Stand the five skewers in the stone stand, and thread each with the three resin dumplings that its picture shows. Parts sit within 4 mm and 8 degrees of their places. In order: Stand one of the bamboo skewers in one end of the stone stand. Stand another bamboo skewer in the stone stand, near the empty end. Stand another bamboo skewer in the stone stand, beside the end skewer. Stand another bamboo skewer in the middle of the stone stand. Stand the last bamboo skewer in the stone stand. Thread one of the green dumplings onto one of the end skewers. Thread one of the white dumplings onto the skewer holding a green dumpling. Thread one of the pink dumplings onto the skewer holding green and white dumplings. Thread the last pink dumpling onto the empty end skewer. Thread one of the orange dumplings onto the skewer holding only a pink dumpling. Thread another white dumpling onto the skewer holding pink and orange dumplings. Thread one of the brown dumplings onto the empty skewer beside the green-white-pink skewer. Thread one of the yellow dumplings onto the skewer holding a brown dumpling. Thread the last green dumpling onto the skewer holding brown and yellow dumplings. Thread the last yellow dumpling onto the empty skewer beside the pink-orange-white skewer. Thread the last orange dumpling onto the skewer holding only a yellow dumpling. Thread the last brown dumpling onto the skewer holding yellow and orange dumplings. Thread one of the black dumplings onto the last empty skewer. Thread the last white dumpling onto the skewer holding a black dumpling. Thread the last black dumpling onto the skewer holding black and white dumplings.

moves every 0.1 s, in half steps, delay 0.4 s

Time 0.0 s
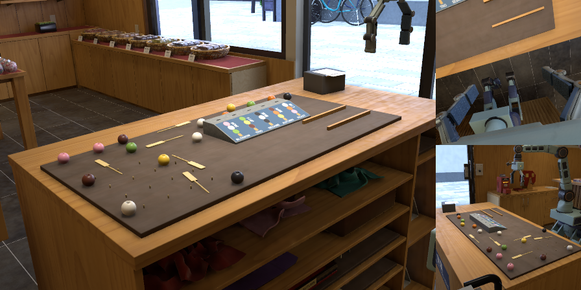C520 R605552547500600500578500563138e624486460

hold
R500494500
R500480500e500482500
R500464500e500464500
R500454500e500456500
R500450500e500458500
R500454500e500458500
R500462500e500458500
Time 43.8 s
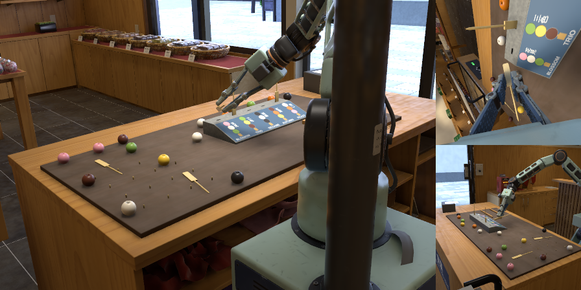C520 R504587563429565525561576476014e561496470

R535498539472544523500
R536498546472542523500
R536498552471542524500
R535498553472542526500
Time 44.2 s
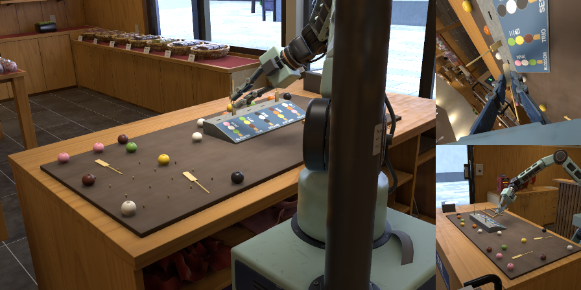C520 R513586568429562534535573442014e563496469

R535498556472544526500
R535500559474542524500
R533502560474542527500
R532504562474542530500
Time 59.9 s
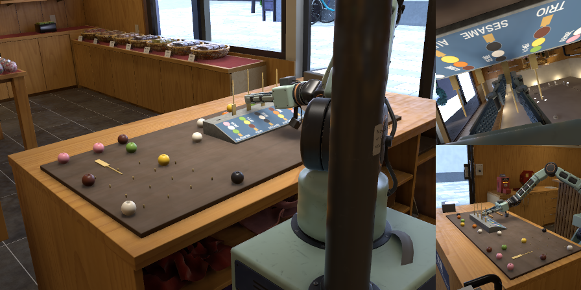C520 R524593596435522572426499433014e575517481

R500510500
R500508500
R500508500
R500508500
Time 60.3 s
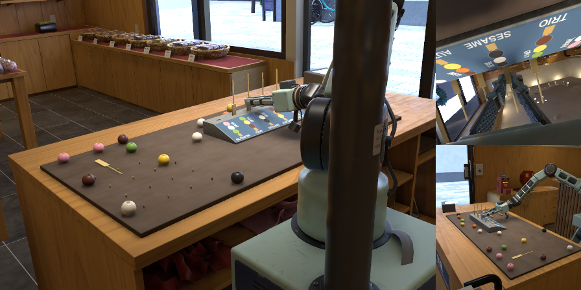C520 R524596596435522572426499433014e575519481

R500506500
R500506500
R500508500
R500500500
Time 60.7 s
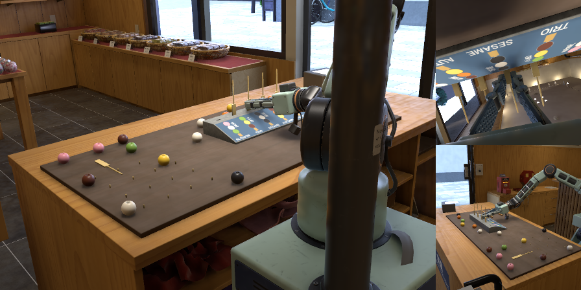C520 R524598595435522572426499433014e575520482

hold
hold
hold
hold
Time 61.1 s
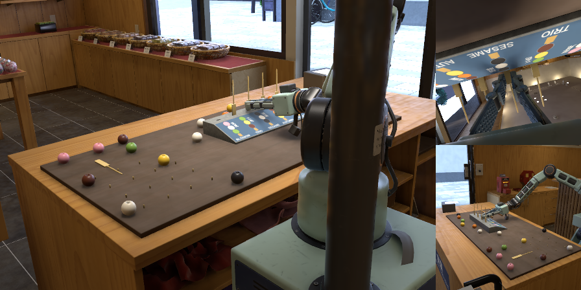C520 R524598595435521573426499433014e575521482

hold
R501500501500490500500
R503500503500482500500
R503500503500486500500
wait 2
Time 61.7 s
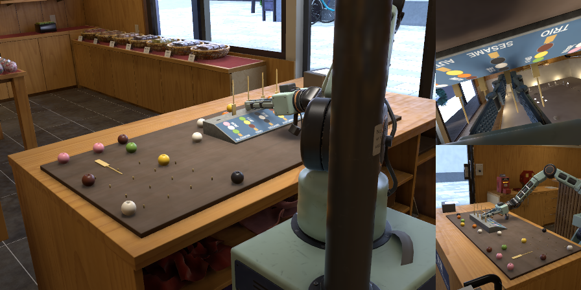C520 R524598595434522572426499433014e575520482

R500500500500500500513
hold
hold
hold
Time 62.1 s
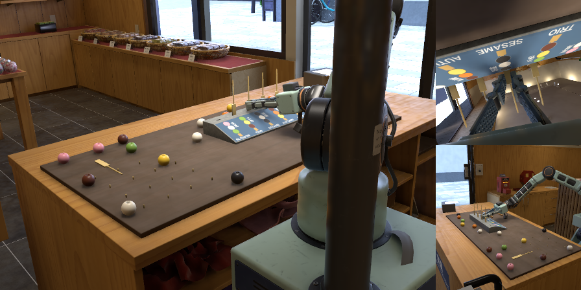C520 R525598596428522566432499427014e575524484

R501498499
R508488489501498499500
R517478474504494496500
R513468455511486489500
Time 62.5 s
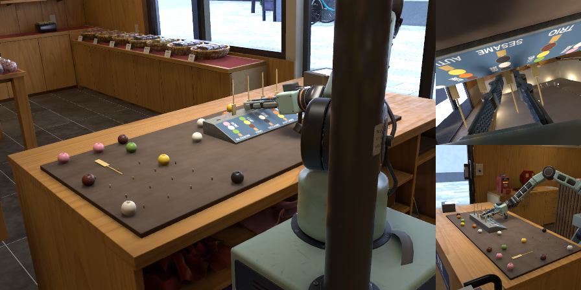C520 R525598596428522566432499427027e575524484

R501464442519476480500
R476470435525466474500
R457480436529462470500
R441490440529460470500
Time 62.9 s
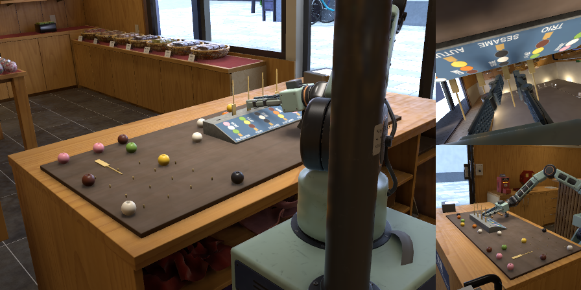C520 R527595592427522565434503425027e576521482

R433496443529458470500
R430500449529460470500
R424504449531460468500
R424504452529462470500
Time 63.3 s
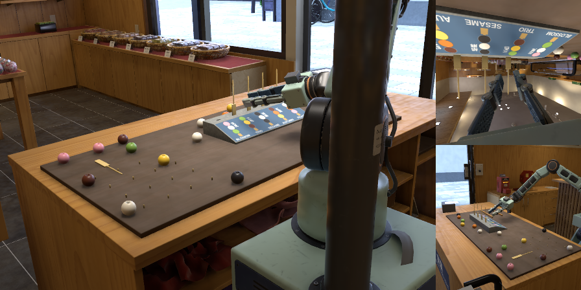C520 R521589578418527550458530415027e576512477

R423506453529460470500
R426506456529462470500
R427506457529462470500
R424506457528460468500
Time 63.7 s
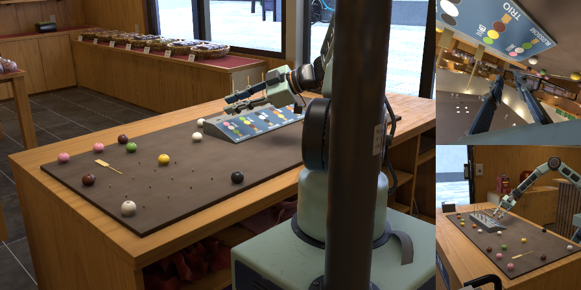C520 R505589567413538532493556417027e569507477

R426508459528462468500
R424508457529462470500
R426508459529462470500
R427508460529462470500
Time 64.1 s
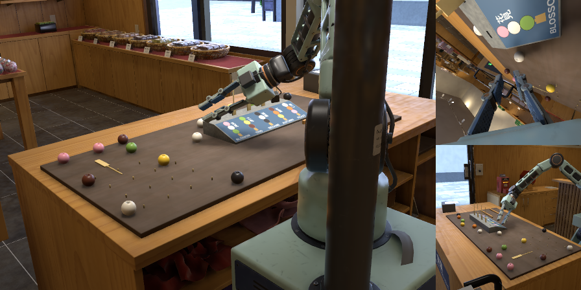C520 R488591557416552517530570435027e558501476

R427508460529462470500
R424508460529462470500
R424508460529462470500
R424508460529464470500
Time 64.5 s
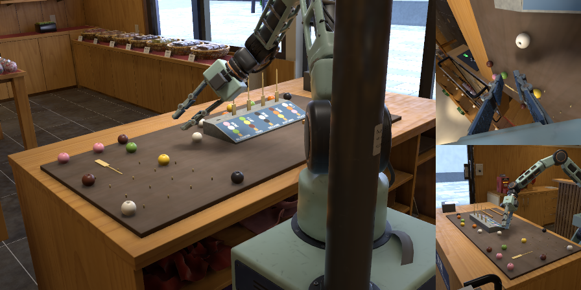C520 R472593548427568507562570465027e545496473

R423508459531462468500
R422510460529462470500
R422510460529462470500
R426512462529464470500
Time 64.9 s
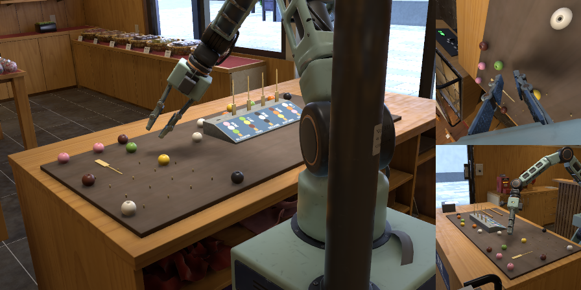C520 R455595539442582505582558501027e531493468

R427512463529464470500
R436514468528466471500
R444516471526468473500
R466514481522474480500
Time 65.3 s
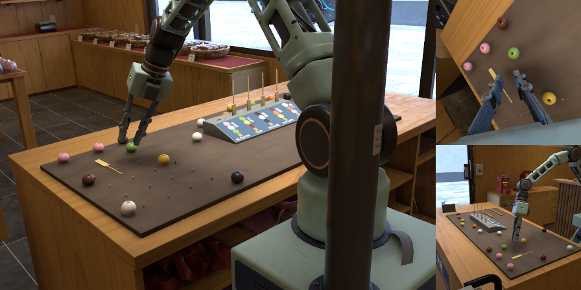C520 R438597531460591511587534536027e515491461

R483510492514484488500
R494506497506492494500
hold
hold
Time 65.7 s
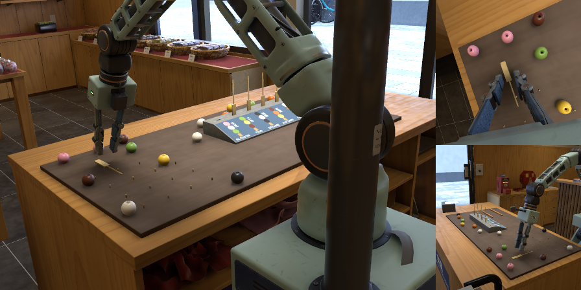C520 R425600524476595521578506562027e498494453

hold
hold
R500508500
R503516500
R503522500
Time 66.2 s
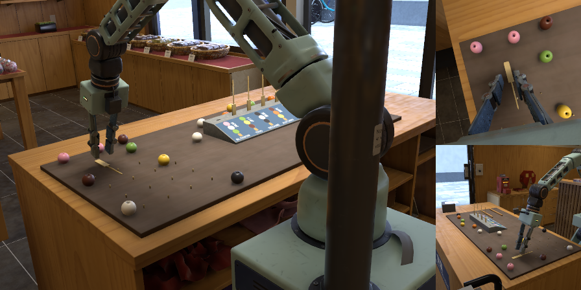C520 R423601523478595524575500566027e495495451

R500522500
R500520500
R500518500
R500514500
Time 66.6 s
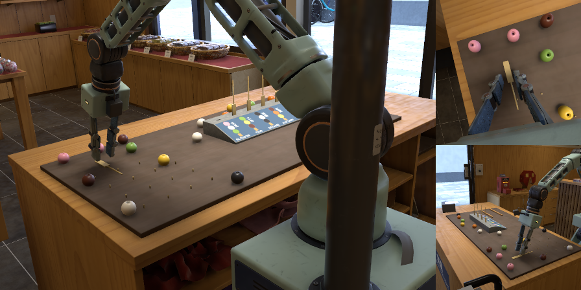C520 R424603523478595524575500566027e495495451

R500510500
hold
hold
R500504500500498500473
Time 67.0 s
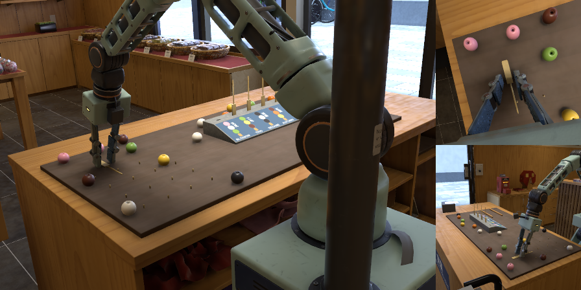C520 R424608523478595524575500566027e494497452

hold
R500504500500500500500
hold
hold
hold
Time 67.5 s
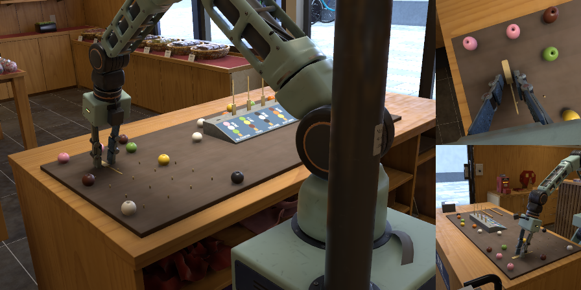C520 R424608523478594525575500567025e493497452

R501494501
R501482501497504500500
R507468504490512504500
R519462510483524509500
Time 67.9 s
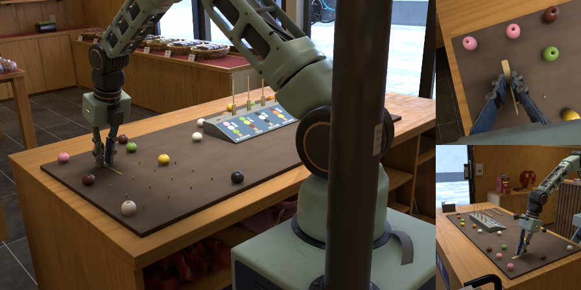C520 R424608523478594525575500566014e493497452

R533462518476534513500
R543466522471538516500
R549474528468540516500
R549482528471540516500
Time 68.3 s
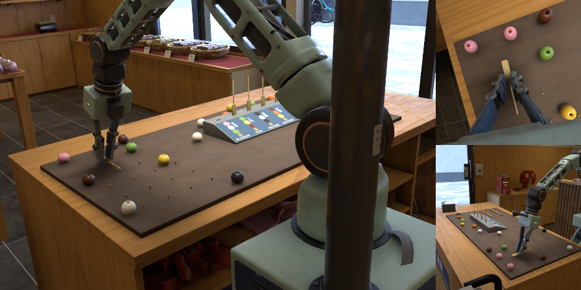C520 R425604524478595522579504561014e495496452

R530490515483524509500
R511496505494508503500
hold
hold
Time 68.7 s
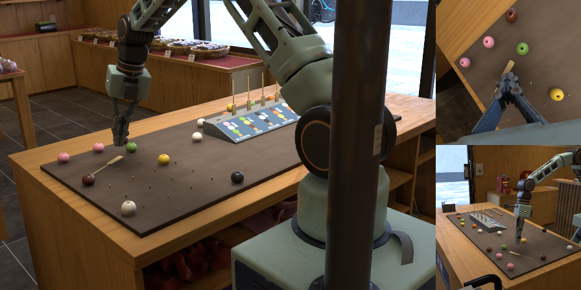C520 R435597529472596508591524533000e503495458

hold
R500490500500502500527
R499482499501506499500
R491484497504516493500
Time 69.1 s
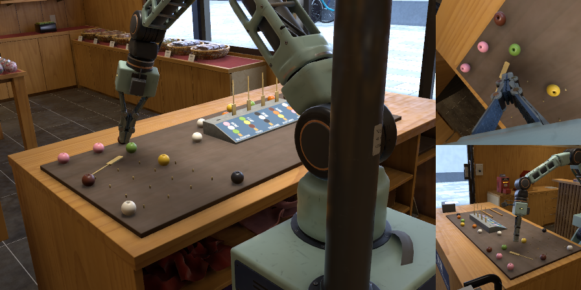C520 R437596530469595506593529524000e506495460

R484496493507526487500
R477506492510538481500
R474514492511544480500
R472518492512546479500
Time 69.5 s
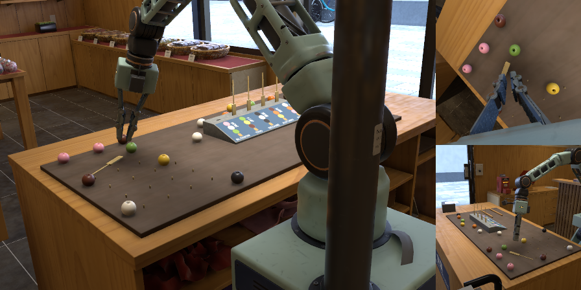C520 R437593530470595508594527521018e506494459

R474518492512544479500
R474518492512542481500
R477520492511540483500
R484518493510530487500
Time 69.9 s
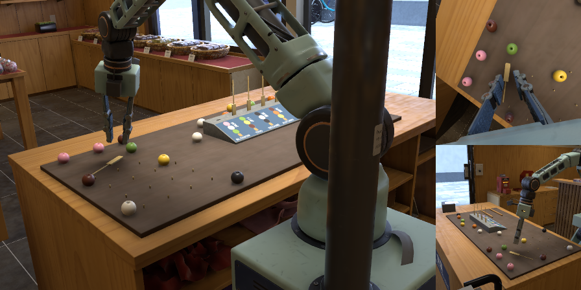C520 R432595529488597520599514495027e495495451

R490514496507518493500
R497508500503508497500
hold
R501500501500500500500
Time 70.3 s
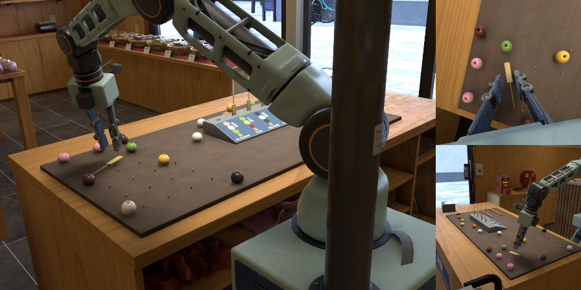C520 R427600527509595529594502466027e479506445

hold
R500500500
hold
R500506500
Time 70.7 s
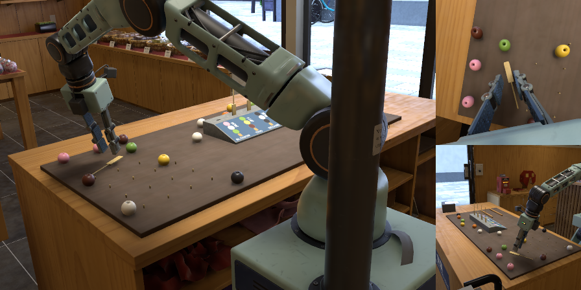C520 R426601527513594530592500460027e476510444

R501512499
R501518499
R500522497
R499522499
R499518501
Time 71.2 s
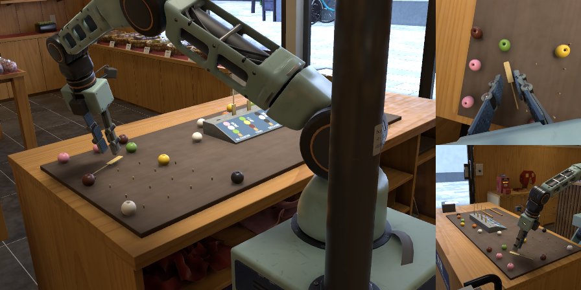C520 R426602527513594530592500460027e476510444

R500514500
R500510500
R500506500
R500504500
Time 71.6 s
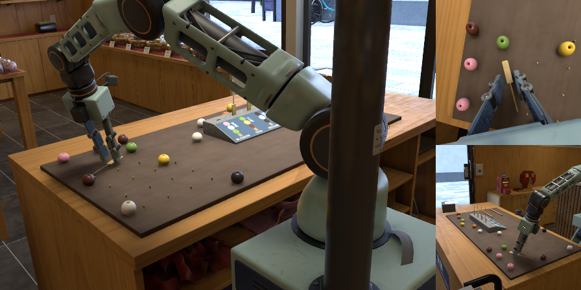C520 R426606526513594530592500460027e475511444

hold
hold
R500502500500500500484
hold
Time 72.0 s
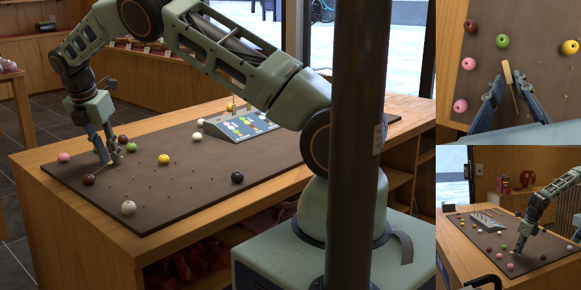C520 R426608526513594530592500460027e474512444

hold
hold
hold
hold
R500490500500502500495
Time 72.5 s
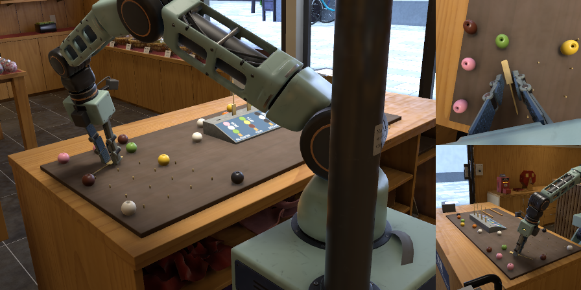C520 R426608526513594530592500460018e474512444

R501474501500504503500
R510454507497510511500
R526440517495518523500
R543440528493526533500
R556452537494532538500
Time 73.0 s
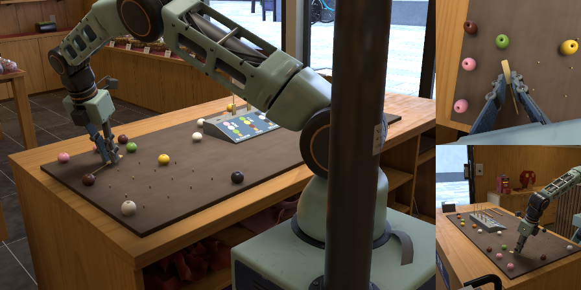C520 R426607526513594530591501460014e474512444

R564464546494536541500
R569472547492536543500
R569476547492534543500
R570480548494534541500
